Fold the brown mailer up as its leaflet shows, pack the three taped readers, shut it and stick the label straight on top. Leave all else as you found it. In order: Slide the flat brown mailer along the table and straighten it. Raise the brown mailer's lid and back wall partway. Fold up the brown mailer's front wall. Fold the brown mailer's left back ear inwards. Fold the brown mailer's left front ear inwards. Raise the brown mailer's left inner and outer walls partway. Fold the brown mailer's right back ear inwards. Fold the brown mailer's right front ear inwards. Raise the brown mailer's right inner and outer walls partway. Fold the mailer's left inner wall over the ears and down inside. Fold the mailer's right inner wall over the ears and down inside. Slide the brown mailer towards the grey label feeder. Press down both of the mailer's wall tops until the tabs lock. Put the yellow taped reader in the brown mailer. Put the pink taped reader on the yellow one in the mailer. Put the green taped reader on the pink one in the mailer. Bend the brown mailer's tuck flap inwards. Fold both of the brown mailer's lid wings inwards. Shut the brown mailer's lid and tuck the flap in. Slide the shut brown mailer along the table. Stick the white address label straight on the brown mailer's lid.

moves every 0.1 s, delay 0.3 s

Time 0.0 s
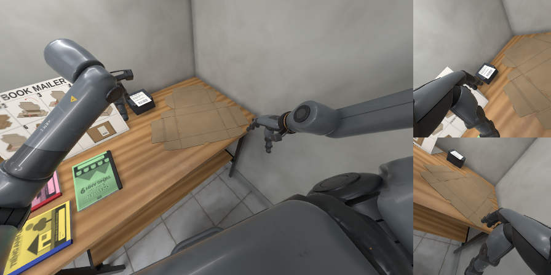C552 R552609336500600500462499593096t517487622i529606624m506607625r482607621e597496265 L427583349500600500538500407096t517513622i529394623m506393625r482393621e396580259 E478551

hold
R500497500 L500498500
R500491500e500492500 L500491500e500492500
R500484500e500483502 L500483500e500483500
R500478499e500478499 L500477499e500478500
R500475499e499478495 L500475499e500477501
R500475500e500479496 L500476500e500478501
R500478500e500479499 L500478500e500479501
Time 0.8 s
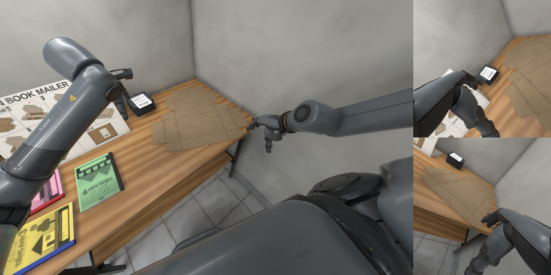C552 R552609336500600501462499593096t517487622i529606624m506607625r482607621e596497264 L427582349500600500538500407096t517513622i529394623m506393625r482393621e396581259 E478551

R500480500e500479500 L500479500e500480500
R500481500e500480501 L500480500e500480500
R500481500e500480501 L500481500e500480499
R500483500e501481503 L500483500e500481499
R500488500e502484507 L500488500e500485497
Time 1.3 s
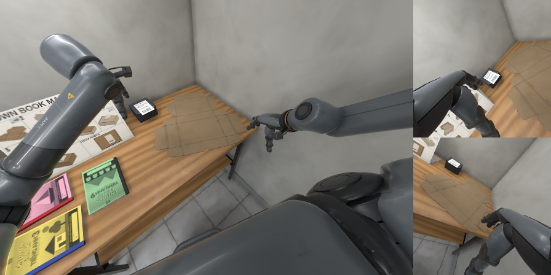C552 R552607336500600500463499593096t517487622i529606624m506607625r482607621e596497263 L427581349500600500538500407096t517513622i529394623m506393625r482393621e396580259 E478551

hold
R500499500
hold
hold
hold
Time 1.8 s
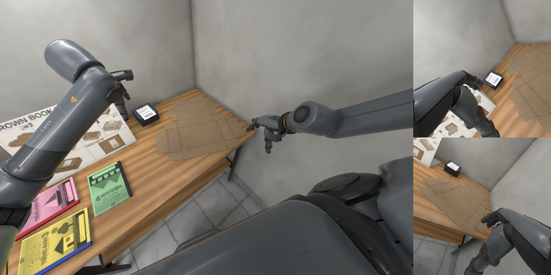C552 R552610336500600500462500593096t517487622i529606623m506607625r482607621e597496265 L427583349500600500538500407096t517513622i529394623m506393625r482393621e396580259 E478551

hold
R499500502
R497499505502499501500 L500500500
R495498510504498501500
R493497514505497502500
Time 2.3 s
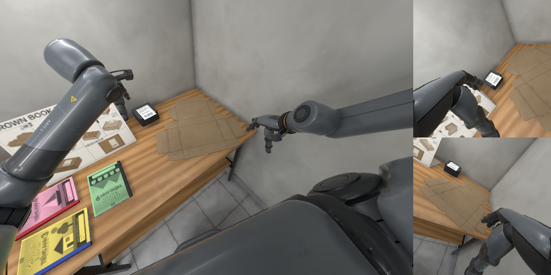C552 R552609336500600500462499593096t517487622i529606624m506607625r482607621e597496265 L427583349500600500538500407096t517513622i529394623m506393625r482393621e396580259 E478551

R491497518506496502500
R488496523508496502500e514516512
R486494527509496503500e516520514
R484493530510496503500e517524516
R482492534512496503500e517528518
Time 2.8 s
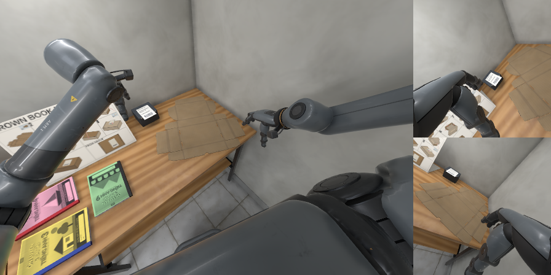C552 R548608344497600509458490590096t517487622i529606623m506607625r482607621e600500268 L427583349500600500538500407096t517513622i529394623m506393625r482393621e396580259 E478551

R481490537513497504500e516532520
R480489539513498504500e515535521
R480489540513499503500e513539523
R480489540513500503500
R481489540512502503500
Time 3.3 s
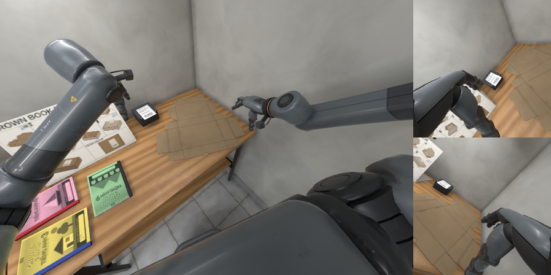C552 R538603362489595529453470583096t517487622i529606623m506607625r482607621e609513277 L427583349500600500538500407096t517513622i529394623m506393625r482393621e396580259 E478551

R482490540511504503500
R483492539510505502500
R484496537508506501500e492551525
R484500534505507501500e488553524
R485505530502508500500e484552521
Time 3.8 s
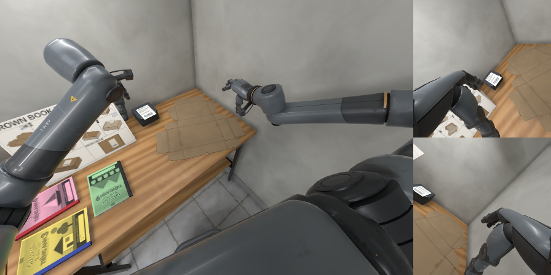C552 R528597385486586548458450576096t517487622i529606623m506607625r482607621e613536290 L427583349500600500538500407096t517513622i529394623m506393625r482393621e396580259 E478551

R485509526499508500500e479549520
R483515522496507499500e475547518
R481519517494505498500e471545516
R479523511492504498500e468542513
R477525506490502498500e466539510
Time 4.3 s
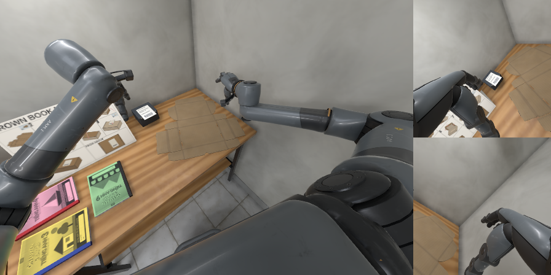C552 R520600402492585553469448579096t517487622i529606623m506607625r482607621e606563302 L427583349500600500538500407096t517513622i529394623m506393625r482393621e396580259 E478551

R474526501488500498500e465535508
R472528496487499498500e464531506
R471528492487498498500e465527504
R471525489488496498500e466523502
R471524486488495498500e468520500
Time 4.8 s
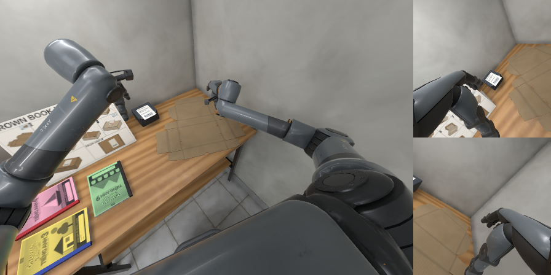C552 R508614405498593535470466589096t517487622i529606623m506607625r482607621e589585309 L427583349500600500538500407096t517513622i529394623m506393625r482393621e396580259 E478551

R472521485489494498500e471517499
R474518484490494499500e474514499
R477514486491495499500e478510498
R481512487493495500500e482507498
R485509489495496500500e486506498
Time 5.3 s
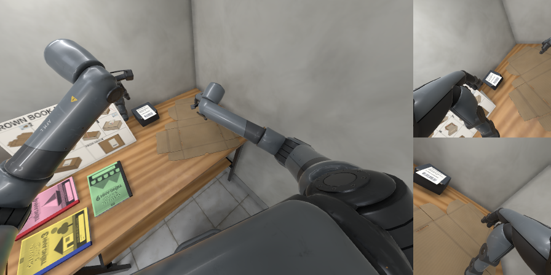C552 R492627397499599513461488591096t517487622i529606623m506607625r482607621e571597310 L427583349500600500538500407096t517513622i529394623m506393625r482393621e396580259 E478551

R490507492496497500500e490505499
R494503495498498500500e494502500
R498501498499499500500
hold
hold
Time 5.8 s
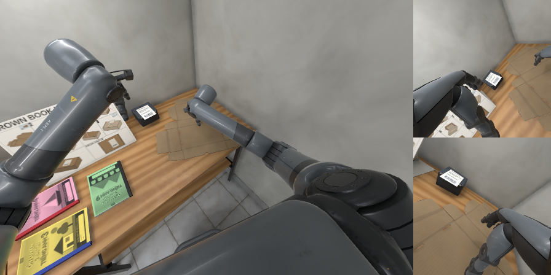C552 R484633391499600502454498589096t517487622i529606623m506607625r482607621e561602309 L427583349500600500538500407096t517513622i529394623m506393625r482393621e396580259 E478551

hold
R503511502t500504501i500496501m500495500r500495500
R505525505t500510503i500495502m500497501
R508540507t500501500i500499500m500498500r500499500
R509545509t500501500i500499500m500498500r500499500
R507538507
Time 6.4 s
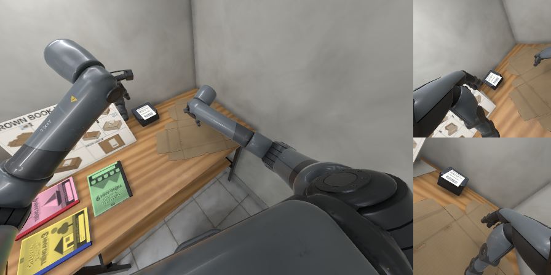C552 R484635391499600501454498589096t517488622i529605624m506606625r482606621e561602308 L427583349500600500538500407096t517513622i529394623m506393625r482393621e396580259 E478551

R504526503
R502519501
R501516500
R500512500
R500509500
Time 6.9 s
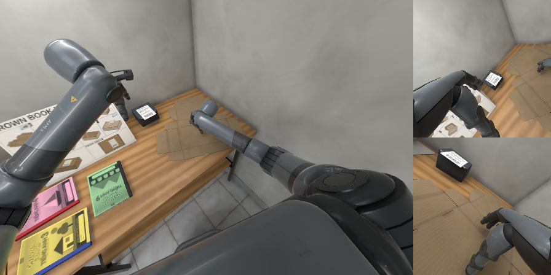C552 R487655394499600501454499589094t517492623i529602625m506602625r482602621e559605305 L427583349500600500538500407096t517513622i529394623m506393625r482393621e396580259 E478551

R500507500
R501507499m500501500
hold
hold
R503505495m500501501
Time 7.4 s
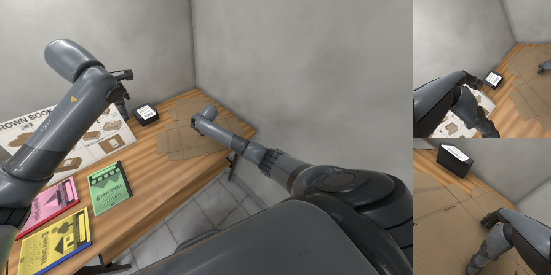C552 R487659396499600503454497589094t517491623i529602625m506601624r482602621e558606305 L427583350500600500538500407096t517513622i529394623m506393625r482393621e396580259 E478551

R505505488m500502501
R507505480499499500500m500500501
R510505474499498500500t501499499m500498501
R512505469499498499500t501497499m500496501
R512505466499498499500m500499500
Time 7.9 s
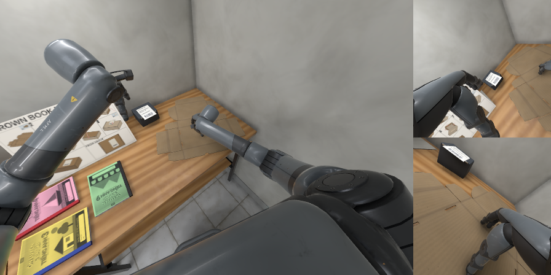C552 R488659393499600502454497589093t516493623i529602625m506605624r482602621e560607303 L427583349500600500538500407096t517513622i529394623m506393625r482393621e396580259 E478551

R512505464499498500500t500502501i500497501m500498500
R511505464499497500500t500508503i500494502m500496501e524504479
R507505464498496499500t501511503i500493502m500495501e522503481
R503506463499495500500t502493499i500502500m500498500e518504481
R498507463499494500500t503487497
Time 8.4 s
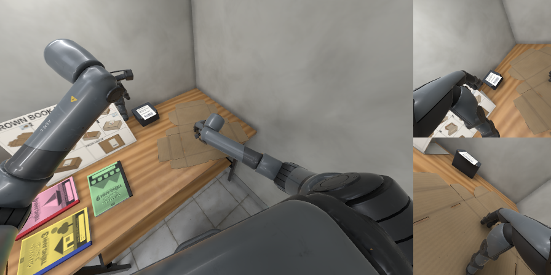C552 R493659378499600503450497587093t516494623i529601625m506606624r482602621e571611293 L427583349500600500538500407096t517513622i529394623m506393625r482393621e396580259 E478551

R494507463499494500500t504484496
R489506464500493500500t503488497i500502499
R484505466499492500500
R480504468499491500500t502496499m500496501
R478504470499490500500t502499500
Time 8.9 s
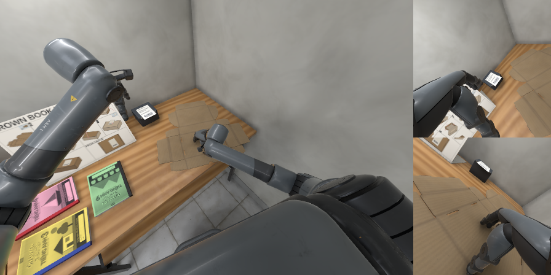C552 R493659360499600502442498582094t516492623i529601625m506605624r482602621e580612285 L427583349500600500538500407096t517513622i529394623m506393625r482393621e396580259 E478551

R477504471498490499500t501502501m500495501
R477504472498490499500t501503501
R480504475498491499500t500504501m500495501
R483504479498493499500t499504501
R487504484498494499500t498503501
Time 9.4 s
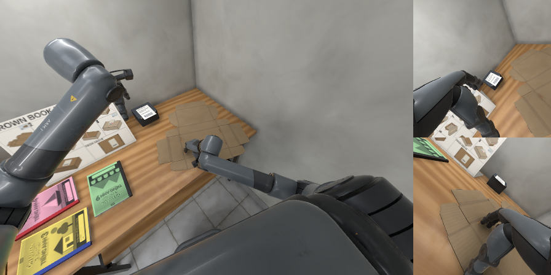C552 R483659344498600503430497571096t518485621i529601625m506604624r482602621e579614281 L427583349500600500538500407096t517513622i529394623m506393625r482393621e396580259 E478551

R491504488t498503501
R495504493498498499500
Rt499503501m500497501
hold
Rt500503501m500498502
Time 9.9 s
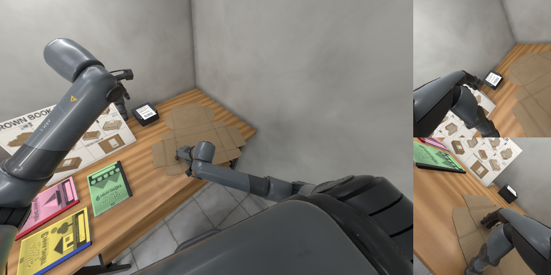C552 R475659335498600503423497563095t517490623i529601625m506601624r482602621e577616281 L427583349500600500538500407096t517513622i529394623m506393625r482393621e396580259 E478551

R500503498t500504501i500497500m500495501r500498500 L500501501t500498501i500502501m500503500r500503500
R501493498499501500500t500509501i499491500m500490500r501492500 L500507503502501500500t500492502i499508501m500508500r501508500
R503480501501503501500t500512501i499488500m500489500r501488500 L501514507504502501500t500489501i499511501m500512500r501512500
R509467511504506503500t500511500i499488500m500489500r501488500 L503519509505503502500t500490501i499512500m500512500r501512500
R518463520505508504500t500509499i499488500m500488500r501489500 L504522510506504502500t500489500i499511500m500512500r501512500
R526471528505509504500t500509499i499488500m500488500r501488500 L504526511507504501500t500488500i499512500m500512500r501512500
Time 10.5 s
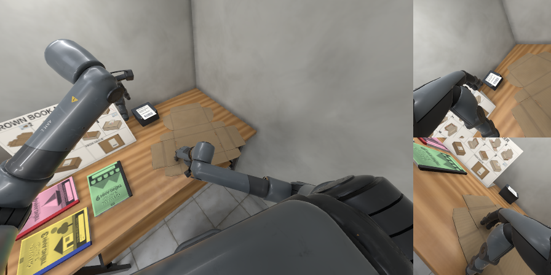C552 R475658334498600502423497564086t517494624i528597625m506597625r483599621e577616280 L427584350500600501537501407096t517510623i529397624m506396625r482396621e396581258 E478551

R531481535505508503500t500510500i499489500m500489500r501488500 L504529513508504501500t500488500i499512500m500512500r501512500
R532488538505508503500t500511500i500495500m500495500r500495500e517489502 L504530514508505502500t500489500i499512500m500512500r501512500
R532491539505508503500t500506500i500497500r500495500 L504530513509505502500t500490500i500505500m500505500r500505500
R533492539505508503500t501521496i499488497m500493498 L504530513509504502500t500497500i500505500m500505500r500505500
R533491538505507503500t500501500i500499500m500498500 L505530513508504502500t500498500m500503500
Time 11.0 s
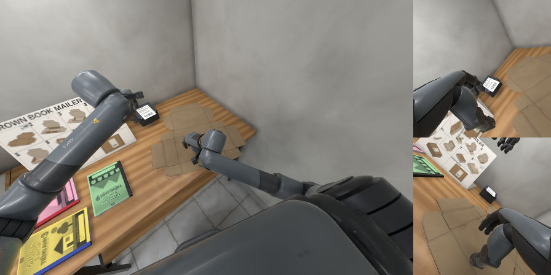C552 R485642346492599512433486573052t517510623i526578625m506579625r484580621e583613280 L428597356497599512530513406059t517492624i527417625m506415625r484416621e396587254 E478551

R533491538505507503500t500506499i500496499m500497499 L504529513508505502500t500502500i500501500m500501500
R533492539505508503500t499493501i500506501m500502500 L504530513508505502500t500491499i500505499m500502499
R533491539505508504500 L503531513508504502500t500498500i500501500m500501500e507511495
R533491538505508504500m500502501 L501530513507503501500t500493499i500504499m500503499
R533491538505508503500 L500530513505503501500t500501500i500498500m500501500
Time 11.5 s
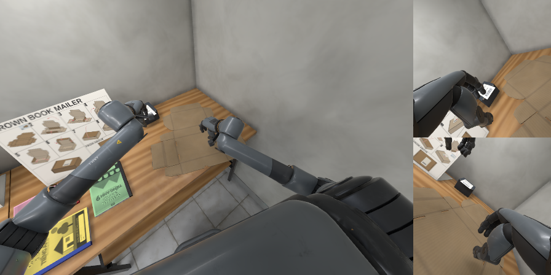C552 R503638368489597522445476580033t517523623i526572624m506574624r485575621e590608280 L430613364495596528521528406044t517485624i526424625m506424625r485424621e399595249 E478551

R533492539506507503500 L499530513505503501500
R532494539506507503500 L498531513504502501500m500499501
R530499539505507503500 L497530512503501501500
R525511539504506503500 L497524510502501500500
R519523536503505502500 L496520508
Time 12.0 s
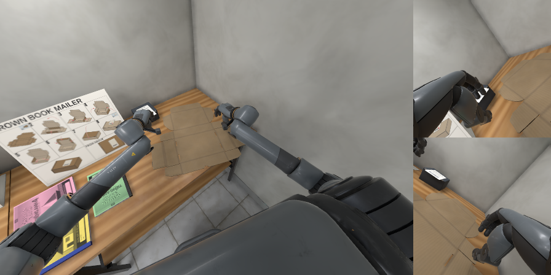C552 R521633390486594532459465584040t517519623i526575624m506575625r485575621e592606283 L431629372494592539514539409038t517480623i526426624m506426624r485424621e404600248 E478551

R510527528502503501500 L496516507501500500500
R503526518 L497513506
R499521510501501500500 L498510504
R498514506 L499507502
R500507502 L499504501
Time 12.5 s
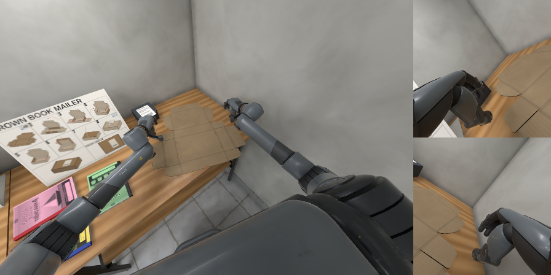C552 R533640409485591539469458585040t517519623i526575624m506575625r485575621e586606289 L429642377494591542512542410039t517481623i526425624m506425625r485424621e410604249 E478551

R500502500
hold
hold
hold
R499509499 L500509499
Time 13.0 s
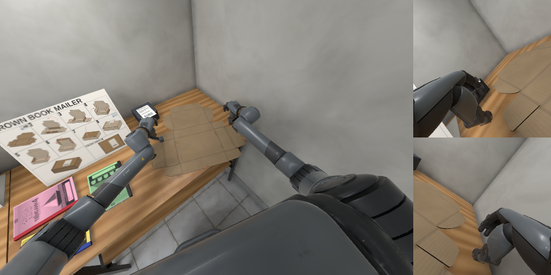C552 R533647413485591540470458585040t517519623i526575624m506575625r485575621e582608291 L428646379494591542513542410039t517481623i526425624m506425625r485424621e413605250 E478551

R498517497 L501518498e505504499
R498519497 L502520498
R498517498 L501516498
R499514498 L502513498
R499511497 L502511499
R500509498 L501509499
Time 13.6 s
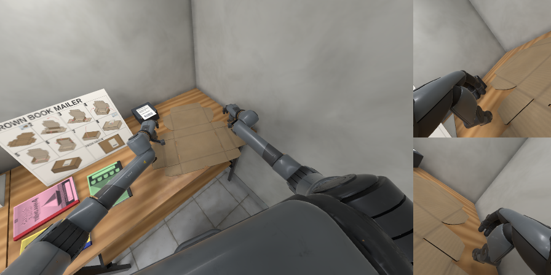C552 R532652412485591540470458585040t517519623i526575624m506575625r485575621e579610290 L429652378494591542513542410039t517481623i526425624m506425625r485424621e415606250 E478551

R499508499t500499501 L501508499
R499508499 L501505500
Rt501496501
Lt501503501
Rt502494501 Lt501504501
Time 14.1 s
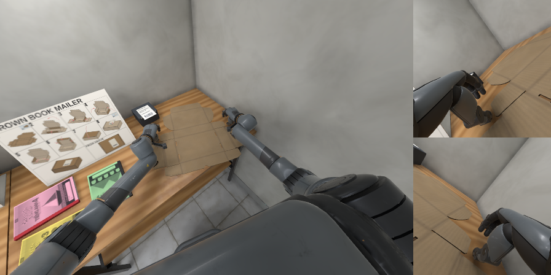C552 R532657412485590540470457585038t516521623i526575624m506575625r485575621e577612290 L429657378494590542512543411038t516480623i526425624m506425625r485424621e418609251 E478551

Rt502493501 L500504501
R499504498 L503503499t501505501
R498502493t502492501 L505501495
R498501489500499500500t502491501 L508501487500499500500t502507501
R499502486500497500500 L509501480500497500500
R501502485500496500500t501492501 L509502474500496500500
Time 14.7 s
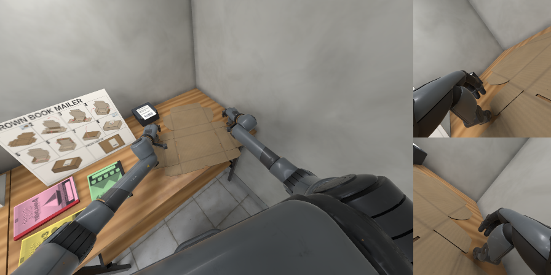C552 R532657410486591540469457585037t517521623i526575624m506575625r485575621e577612289 L430657377494591542512542410037t516478623i526425624m506425625r485424621e418609250 E478551

R502503485500496500500 L508502471500495500500t500507501e499510475
R502503485499495500500t500493501 L507502470500495500500t500507500
R502504485499495500500 L507502470500495500500
R500504484499495500500 L505502469500495500500
R496504484499495500500t499493500 L503502468499495500500t499506500
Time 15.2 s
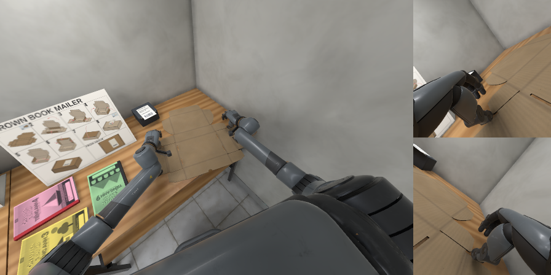C552 R531656403483590540464457583040t518519624i526575624m506575625r485575621e582612284 L435657365492590542518543411039t518481624i526425624m506425625r485424621e417613240 E478551

R492504485500495500500 L499502468499494500500
R489504486500494500500t499493500 L496502469500494500500e499504473
R485504486499494500500 L494503470500494500500t498504500e497502473
R482504487499495500500 L492503470499494500500
R479504487499495500500 L489502470499494500500
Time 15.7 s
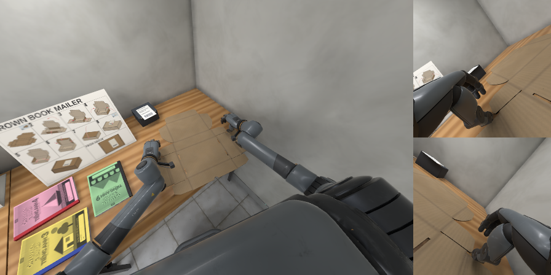C552 R529656396480590538457457579040t516518624i526575624m506575625r485575621e589609281 L437657348488591541527543413042t518483624i526425624m506425625r485424621e418618225 E478551

R478504487499494500500t502495500 L487502471500495501500t498504501
R476505487499494501500 L487502471500495501500t499503501
R476505487500494501500t503496501 L487503471499494500500
R475504487500494500500t504496501 L487503471499494500500t499503500
R476504487499495500500t504496501 L488503472500494500500t499503500e498495475
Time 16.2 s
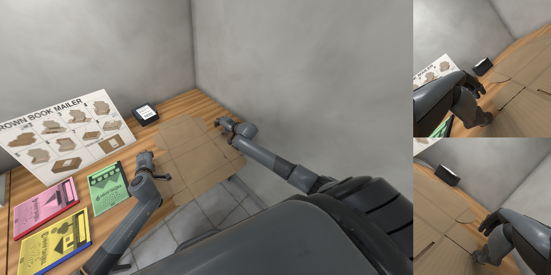C552 R519656390476591535448458574042t515516623i526575624m506575625r485575621e591608281 L432657333484590540535543417041t517483624i526425624m506425625r485424621e417618211 E478551

R479505489499496501500t504497501 L489502476500495501500
R483505491500496501500 L491502481499496501500
R487505493t504498500 L494502487499497500500
R492505495499498500500 L496502491500498500500
R495505496t504497500
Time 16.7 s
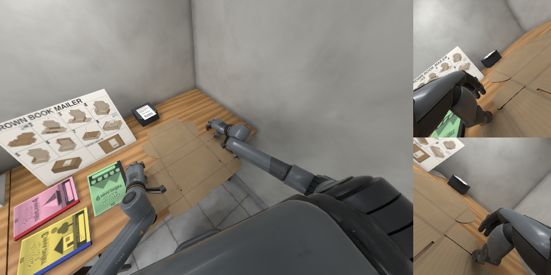C552 R508656384473591533441458569042t516517624i526575624m506575625r485575621e589608282 L426657318480590538543543420040t517481624i526425624m506425625r485424621e417616197 E478551

hold
L499502499
hold
R499502499 L499500500
R497492500t502497501 L497492501
R495479500 L496481501t499504500
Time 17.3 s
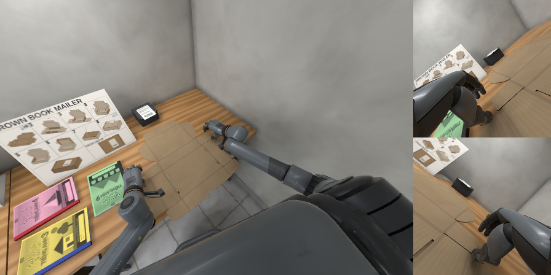C552 R505656382472591532439458568041t518518623i526575624m506575625r485575621e589608283 L425657315479590537545543421040t517481624i526425624m506425625r485424621e417615193 E478551

R489469494t499500500e505495502 L497471500t500499500
R485468486t498503500e503499498 L500467499
R484473483e501502496 L502471499t501497500
R487480486e499502496 L503478499
R493490493e499501498 L502488499
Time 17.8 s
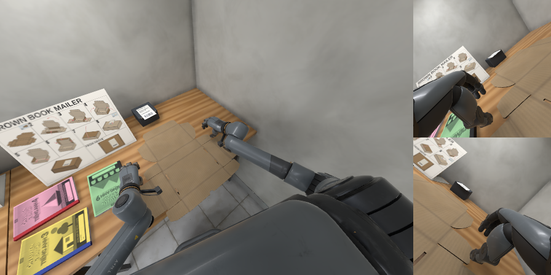C552 R503649380472591531440458568043t519515624i526575624m506575625r485575621e590607283 L424649315479591537545543421043t516485624i526425624m506425625r485424621e416614193 E478551

R498497498t499500499e500500499
Re501500500
hold
hold
B500500504
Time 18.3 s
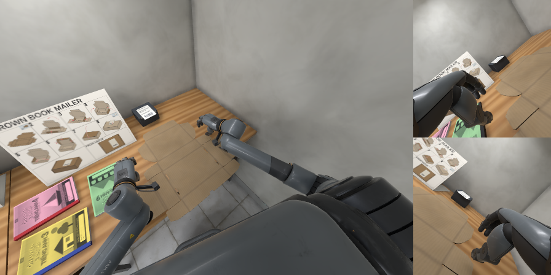C552 R497640375472591531440458568040t517518624i526575624m506575625r485575621e590608282 L425640315479591537545543421041t517482624i526425624m506425625r485424621e415614193 E478551

B500500511
B500500520
R499500500 L499500500 B500500529
B500500537
B500500543
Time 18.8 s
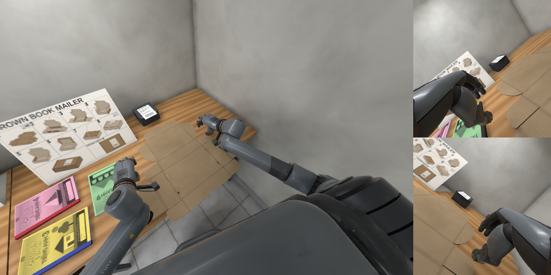C552 R497640375472591531440458568041t517518623i526575624m506575625r485575621e590607282 L425640315479590537545543421041t517482624i526425624m506425625r485424621e415614193 E478551

R499500500 L499500499 B500500549
B500500555
L499500500500499500500 B500500561
L499500500 B500500566
R499500500 B500500571
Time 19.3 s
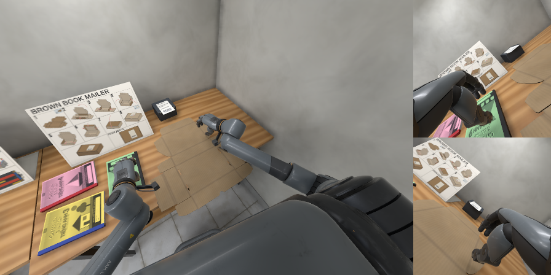C552 R497640375472591531440458568041t517518623i526575624m506575625r485575621e590607282 L425640314479590537545543421041t517482624i526425624m506425625r485424621e415614193 E478551

L500500499 B500500576
B500500579
R500500499 B500500581
B500500582
B500500583
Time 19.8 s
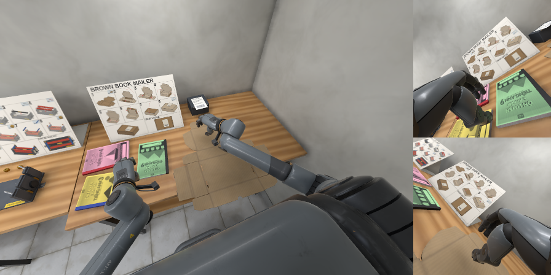C552 R497640375472591531440458568041t517518623i526575624m506575625r485575621e590608282 L425640314479590537545543422040t517482624i526425624m506425625r485424621e415614193 E478551

B500500584
B500500583
B500500582
B500500580
B500500576
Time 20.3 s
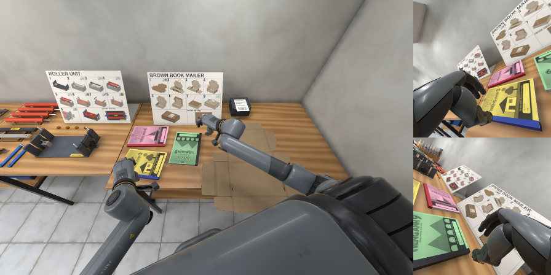C552 R497640375472591531440458568041t517518623i526575624m506575625r485575621e590608282 L425640314479590537545543422040t517482624i526425624m506425625r485424621e415614193 E478551

B500500572
B500500568
B500500563
B500500557
B500500550
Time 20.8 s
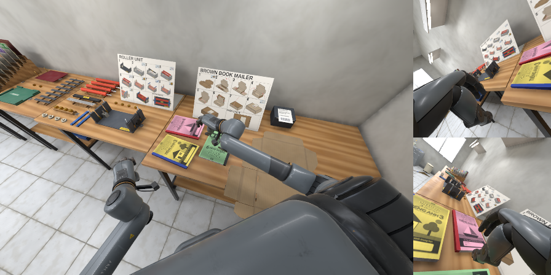C552 R497640375472591531440458568041t517518623i526575624m506575625r485575621e590608282 L425640314479590537545543422040t517482624i526425624m506425625r485424621e415614193 E478551

R501500500 B500500543
L501500501 B500500536
B500500529
R501500500 B500500522
B500500514
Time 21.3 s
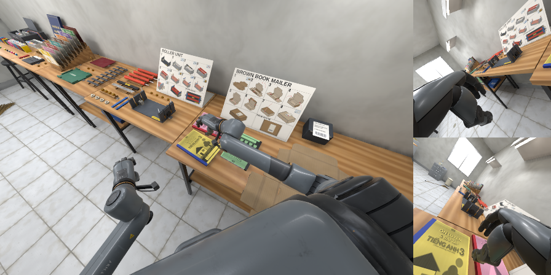C552 R497640375472591531440458568041t517518623i526575624m506575625r485575621e590608282 L425640314479590537545543422040t517482624i526425624m506425625r485424621e415614193 E478551

R502500500 L501500500
B499500496
B496500487
R500499500 B492500476
L501499500500501500500 B489500467
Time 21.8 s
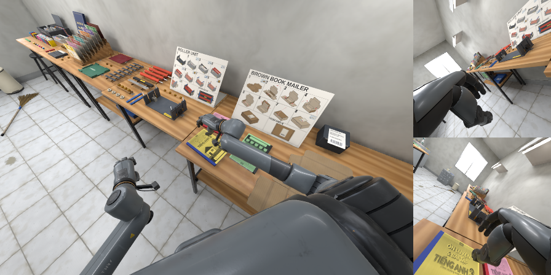C552 R497640375472591531440458568041t517518623i526575624m506575625r485575621e590607282 L425640315479590537545543422040t517482624i526425624m506425625r485424621e415614193 E478551

R502499499 B486501458
B483501451
L501499500 B481501444
B479501439
R500499499 B477502432
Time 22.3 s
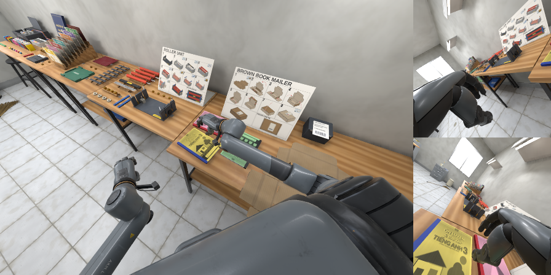C552 R497640375472591531440458568041t517518623i526575624m506575625r485575621e591607282 L425640315479591537545542421040t517482624i526425624m506425625r485424621e415614193 E478551

R501499499 L501500499 B475502427
B473502424
B472502423
B473502421
R499499499500501500500 B473502420
